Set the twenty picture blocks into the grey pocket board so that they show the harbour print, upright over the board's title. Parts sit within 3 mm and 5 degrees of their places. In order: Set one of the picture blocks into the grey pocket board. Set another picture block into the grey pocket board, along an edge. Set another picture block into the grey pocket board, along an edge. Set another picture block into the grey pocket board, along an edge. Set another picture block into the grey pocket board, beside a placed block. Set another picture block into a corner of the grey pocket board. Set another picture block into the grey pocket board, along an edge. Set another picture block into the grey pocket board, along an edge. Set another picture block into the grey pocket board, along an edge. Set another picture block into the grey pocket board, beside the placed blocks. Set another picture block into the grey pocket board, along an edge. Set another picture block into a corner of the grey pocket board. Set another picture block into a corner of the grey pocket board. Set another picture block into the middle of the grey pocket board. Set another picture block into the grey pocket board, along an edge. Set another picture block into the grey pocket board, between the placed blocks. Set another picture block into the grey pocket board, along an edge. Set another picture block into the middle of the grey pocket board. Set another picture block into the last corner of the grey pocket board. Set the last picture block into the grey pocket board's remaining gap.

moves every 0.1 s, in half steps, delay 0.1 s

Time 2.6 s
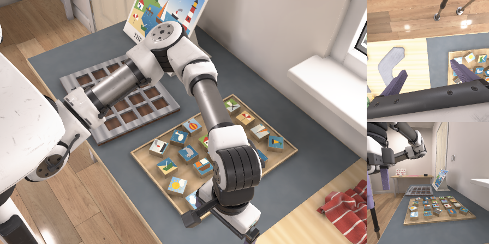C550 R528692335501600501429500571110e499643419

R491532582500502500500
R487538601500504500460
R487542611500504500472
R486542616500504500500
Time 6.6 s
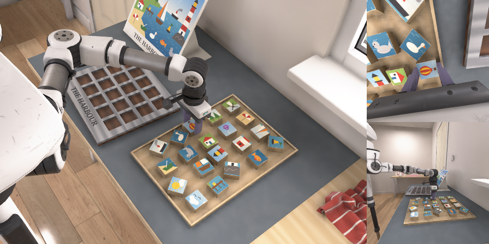C550 R516742445500600501440500580044e426679459

R500456500
R498452502
R492454511500492500500
R481464523498480500500
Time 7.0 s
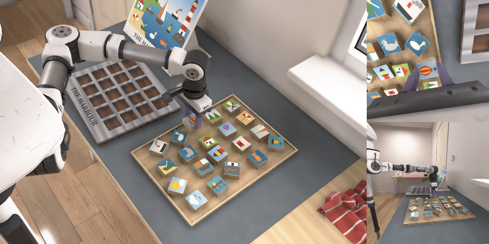C550 R516734446501600501440500580044e426675459

R463472546498460500500
R444480568500444500500e438496493
R430484584500430500500
R425488591500424500500
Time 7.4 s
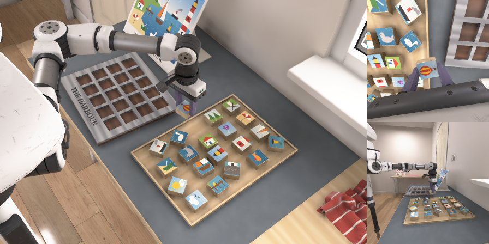C550 R509728454501600500421500562044e418672458

R423494593500422502500
R423498591500422502500
R423502593500422500500
R423504593500424500500
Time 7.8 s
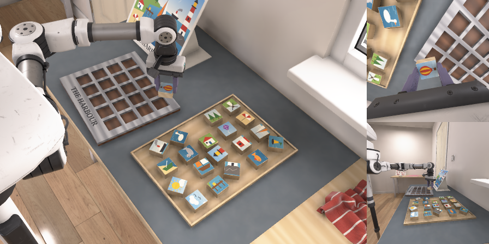C550 R493727473500600500401500511044e404671455

R428508586500428500500
R437512577500434500500e470512490
R452520556502452502500
R471526535502470502500
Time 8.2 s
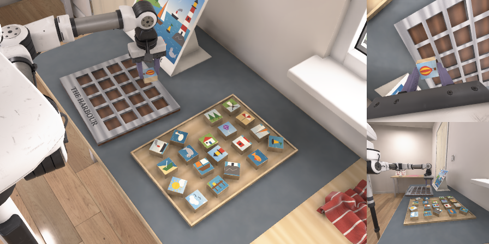C550 R478728491501600500409501459044e396672452

R486536516500486500500
R497538505500496500500
R500528500
hold
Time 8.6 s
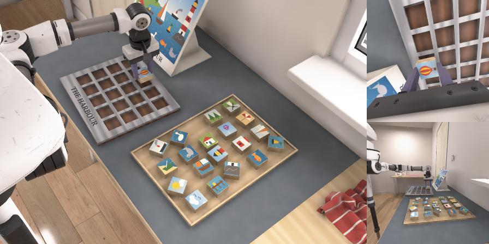C550 R474735496500600501415501447044e394675452

hold
hold
R500502498
R501506496
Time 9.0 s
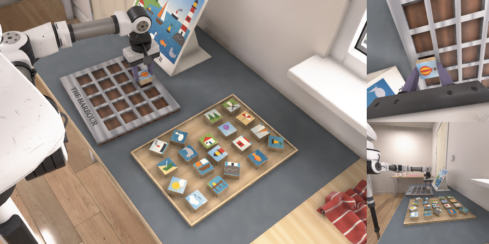C550 R474736496500600501415501447044e395676452

R501510496
R502512498
R500512500
R500512500
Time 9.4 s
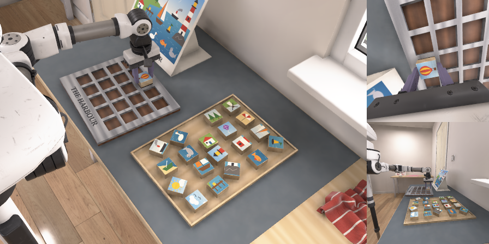C550 R474738495500600501415501447044e394677452

R500512500
R500510500
R500506500
hold
